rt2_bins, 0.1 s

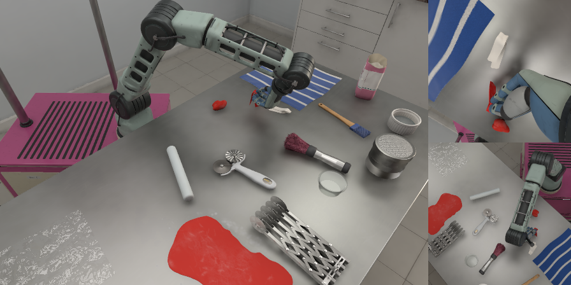R 776 -237 70, -62 71 -34, 22 -26 -94, 0, tips 13 29 104, 18 40 105, 3 39 105, -11 38 102, -23 40 92. Camera 626 -1106 697, -1 71 -71, 100 1 0

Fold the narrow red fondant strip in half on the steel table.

0 122 123 129 119 119 128 255 128 128 128 128 128 128 128 128 128 128 128 128 128 128 128
